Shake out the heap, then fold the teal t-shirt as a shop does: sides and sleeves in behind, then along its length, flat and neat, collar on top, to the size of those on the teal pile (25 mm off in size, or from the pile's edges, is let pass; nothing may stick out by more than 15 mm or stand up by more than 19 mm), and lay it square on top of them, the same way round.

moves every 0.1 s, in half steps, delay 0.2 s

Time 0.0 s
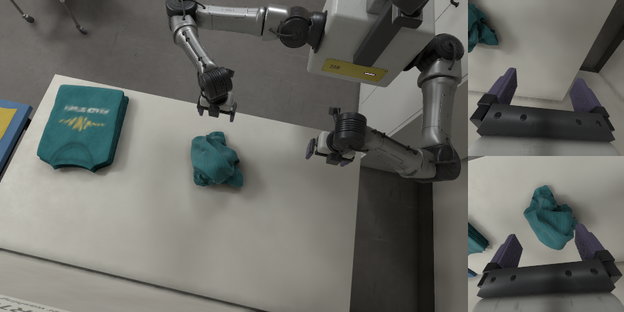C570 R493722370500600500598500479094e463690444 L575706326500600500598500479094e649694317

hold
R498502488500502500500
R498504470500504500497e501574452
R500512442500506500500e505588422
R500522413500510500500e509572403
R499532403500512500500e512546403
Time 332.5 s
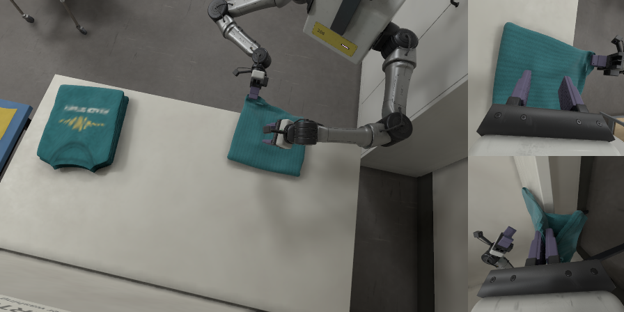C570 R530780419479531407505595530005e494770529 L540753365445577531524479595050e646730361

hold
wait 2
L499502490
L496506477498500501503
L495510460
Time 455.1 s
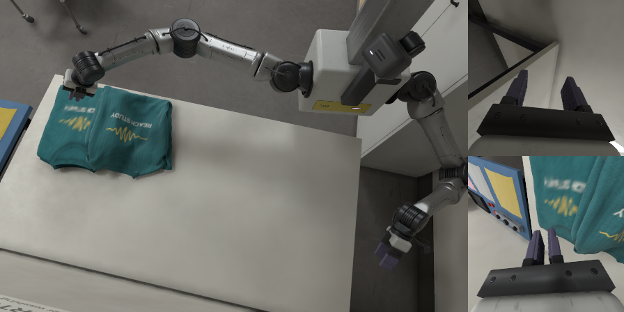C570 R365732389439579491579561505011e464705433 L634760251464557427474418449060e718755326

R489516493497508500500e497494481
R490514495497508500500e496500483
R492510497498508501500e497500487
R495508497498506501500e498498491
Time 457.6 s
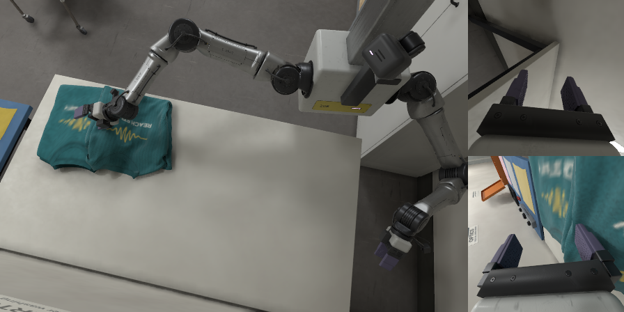C570 R370754378412547497547588502094e465701431 L634760251464557427474418449060e718755326

R500506500500500500500
hold
hold
R497506500
R496506501
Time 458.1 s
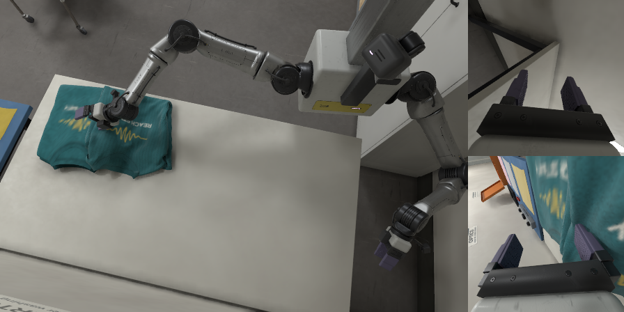C570 R369756378412547497547588501093e465701431 L634760251464557427474418449060e718756326

R491506502
R486506502
R483504501
R483504501
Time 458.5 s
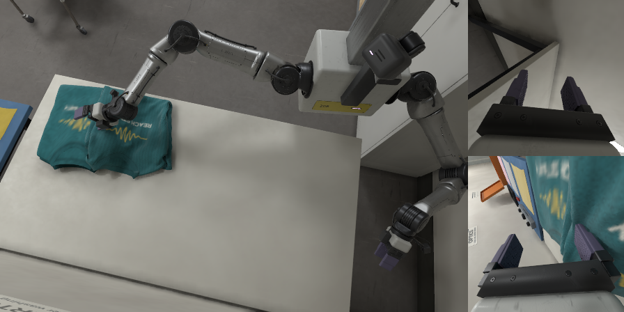C570 R368756378412547497547588501093e465701431 L634760251464557427474418449060e718756326

R484504503
R486504502
R488504502
R491504502
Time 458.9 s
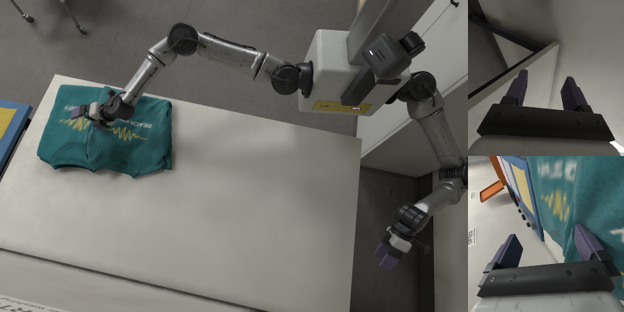C570 R366756378412548497548588501093e464702429 L634760251464557427474418449060e718756326

hold
hold
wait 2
R496494501
R496484501
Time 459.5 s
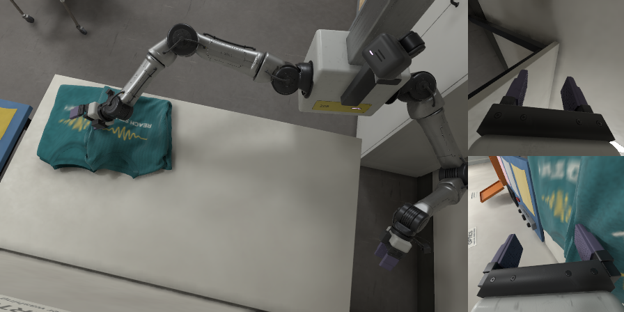C570 R365756379412548497548588501093e464703429 L634760251464557427474418449060e718755326

R496470501
R497460500
R494468502
R488482508
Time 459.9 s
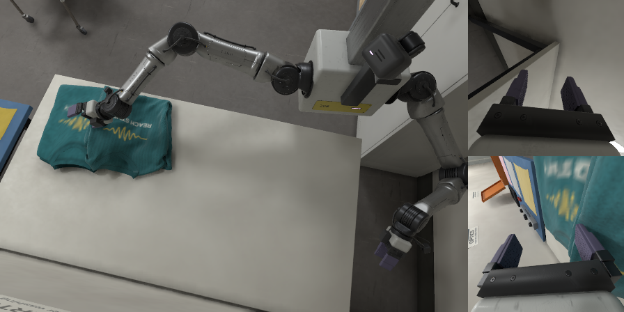C570 R364751379412547497547588501094e464702429 L634760251464557427474418449060e718756326

R476492512
R463496518
R454496523
R451496526
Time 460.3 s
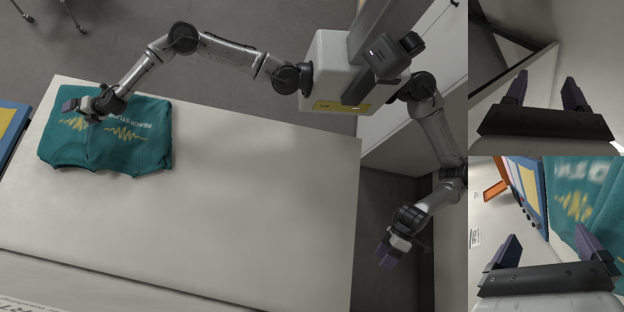C570 R361748381412547497547588501094e464701429 L634760251464557427474418449060e718755326

R454500523500502500500
R456504522
R457510521500504500500
R457516521
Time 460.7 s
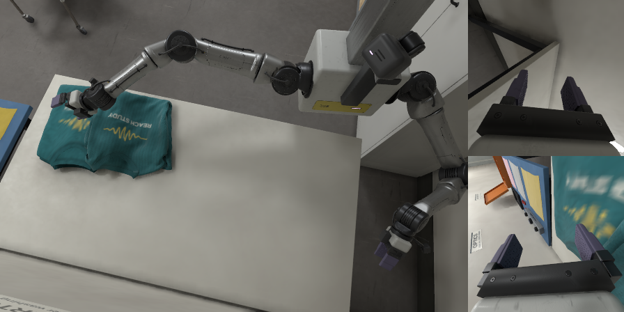C570 R350748386412547498547588501094e462705424 L634760251464557427474418449060e718755326

R466520516500504500500
R476522512
R487528506
R494530502
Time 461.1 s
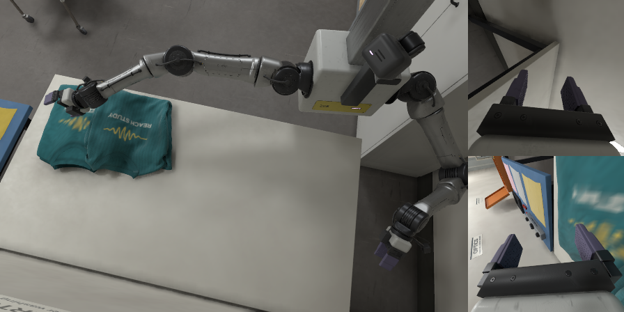C570 R342751390412547500547588500094e460714416 L634760251464557427474418449060e718755326

R497530500
R498526501
R500520500
R500512500
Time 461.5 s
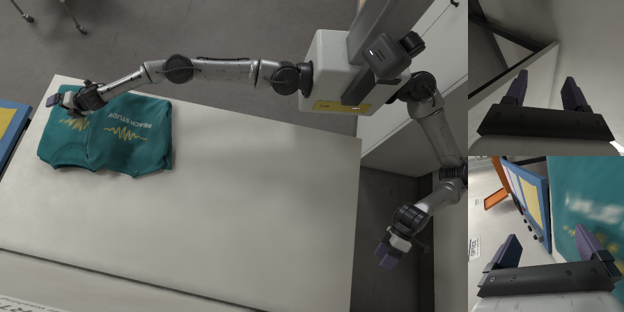C570 R341757390412547500547588500094e459719412 L634760251464557427474418449060e718755326

hold
hold
hold
hold
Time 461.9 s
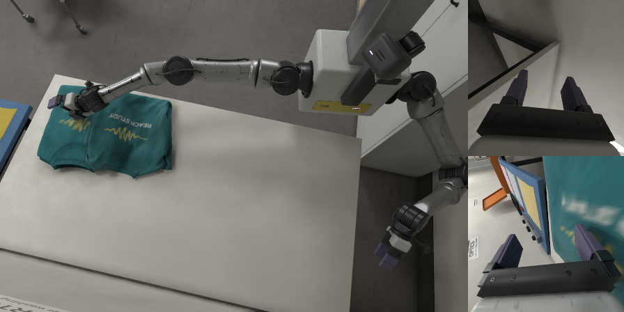C570 R341759390412548500548588500093e459720411 L634760251464557427474418449060e718755326

hold
R499504498
hold
R500504500
R502504499
R504504499
R509504498
R514506498
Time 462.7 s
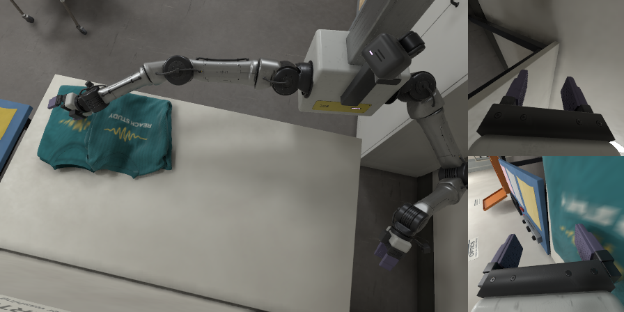C570 R341759390412547500547588500093e459720411 L634760251464557427474418449060e718755326

R519506497
R520506496
R520506496
R517506496
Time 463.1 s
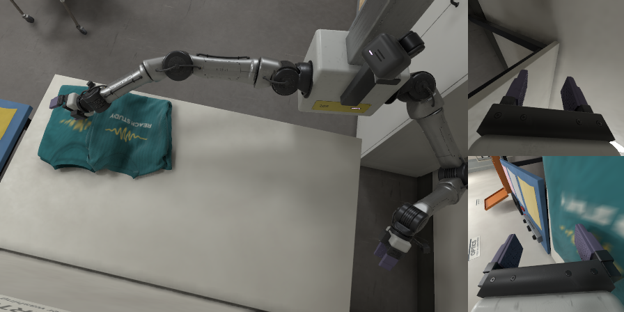C570 R343759390411546500546589500092e460717414 L634760251464557427474418449060e718755326

R513506497
R510506497
hold
hold
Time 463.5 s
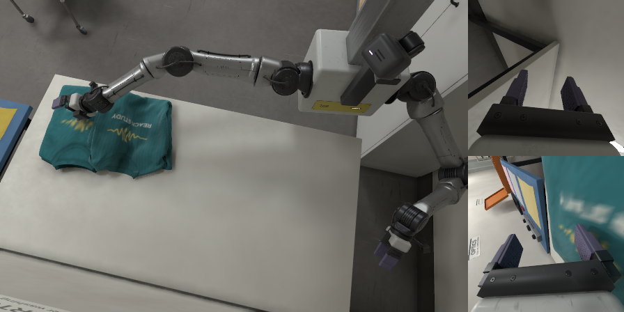C570 R345759390411546500546589500093e460714416 L634760251464557427474418449060e718755326

hold
hold
hold
hold
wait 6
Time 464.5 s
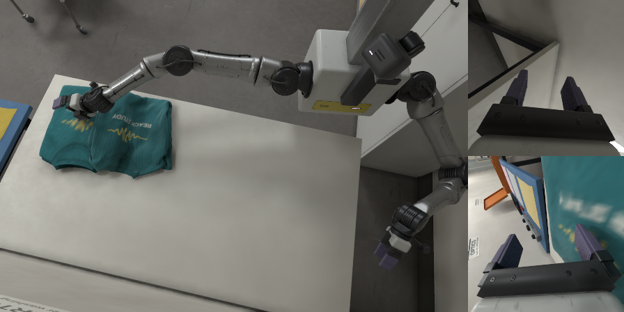C570 R346759390412547500547588500093e460714417 L634760251464557427474418449060e718755326

hold
R502506499500500500500
hold
R502504499
R502504499
R502500499
R502482499
R502460499
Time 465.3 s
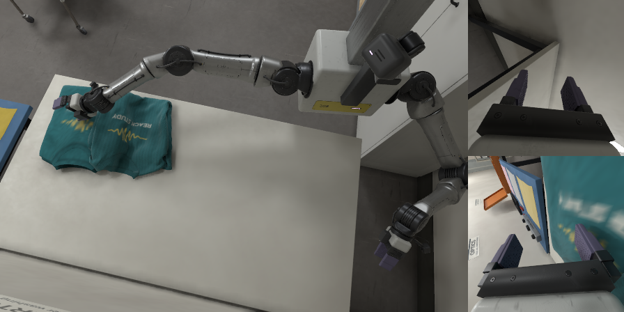C570 R346759390412547500547588500093e460713417 L634760251464557427474418449060e718755326

R503442500499502498500
R507442499496502493486
R522466495491504484500
R539492488489504475473
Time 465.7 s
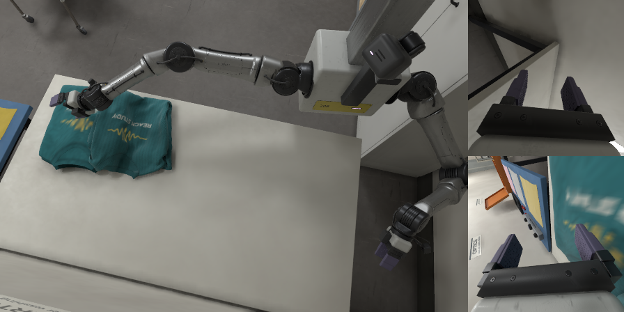C570 R346752390412548501548588499094e461710419 L635760251464557427474418449060e718755326

R564508480488506471500
R581508475488506471461
R593508471485506470500
R599508468485506470463
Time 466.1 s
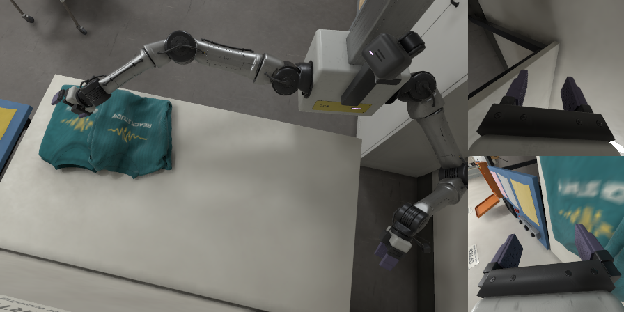C570 R354748387421561500561579491088e462704424 L634760251464557427474418449060e718755326

R601510467487506469500e518476540
R598512467488508471473e516480531
R593512468491508468500e511484519
R591512467496510467483
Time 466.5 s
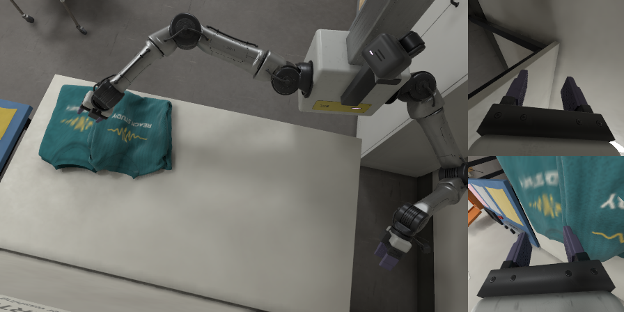C570 R375750381435576496575563481052e467696433 L634760251464557427474418449060e718755326

R592516466498510467500
R595520464500510469493
R598524461500510469500
R598528461498512467492
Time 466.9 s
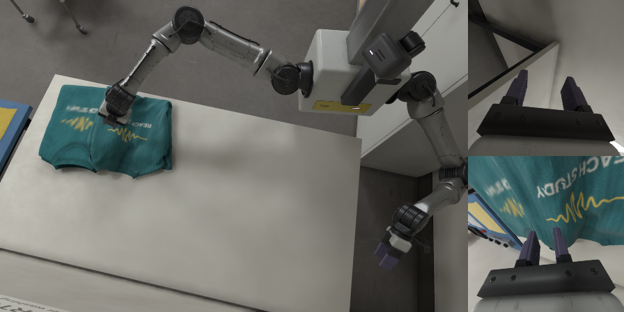C570 R395752374454589496586544474026e468693435 L634760251464557427474418449060e718755326

R592532463500512466500
R582536467501510467496
R568540471500510469500
R553542479500510469495
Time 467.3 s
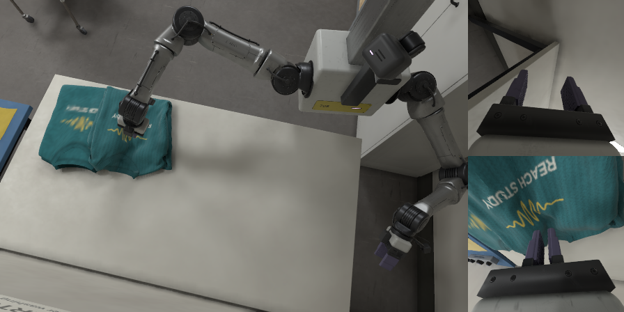C570 R415758366475597499591523466011e468693434 L634760251464557427474418449060e718755326

R534544487499508474500
R516548494500506482500
R506554498
R500556500500502497500
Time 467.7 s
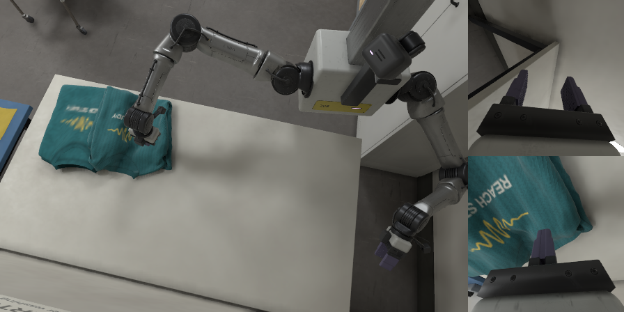C570 R427766361496600500592504460000e466697431 L634760251464557427474418449060e718755326

R500552500
R500544500
R500530500
R500516500
